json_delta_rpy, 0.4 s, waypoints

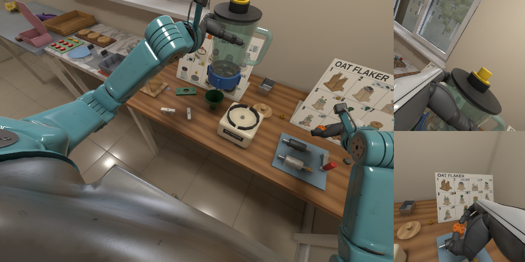R 538 -199 203, 40 40 -83, 70 -71 0, 12, tips 17 27 107, 17 65 108, 6 44 63. L 591 156 401, 63 -73 -28, -76 -65 0, 96, tips 13 14 122, 19 -110 121, 2 -109 125. Base. Camera 125 32 593, 50 25 -83, 45 -90 0

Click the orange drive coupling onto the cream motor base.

{"right": {"position": {"x": 15.9, "y": 135.8, "z": -21.1}, "rotation": {"roll": -0.2, "pitch": -0.1, "yaw": 19.1}, "grip": 0.00, "thumb": {"thumb_x": 1.1, "thumb_y": 15.4, "thumb_z": -6.8}, "index": {"index_x": 3.1, "index_y": -16.0, "index_z": -8.2}, "middle": {"middle_x": 0.0, "middle_y": 0.0, "middle_z": -0.1}}, "left": {"position": {"x": -0.9, "y": 0.1, "z": 2.3}, "rotation": {"roll": -0.2, "pitch": -0.1, "yaw": 0.0}, "grip": 0.97, "thumb": {"thumb_x": 3.7, "thumb_y": -28.0, "thumb_z": 3.0}, "index": {"index_x": 0.2, "index_y": 34.0, "index_z": 4.9}, "middle": {"middle_x": 2.6, "middle_y": 26.1, "middle_z": 1.9}}, "base": {"forward": -0.3, "left": 0.0, "turn_left": 0.0}}
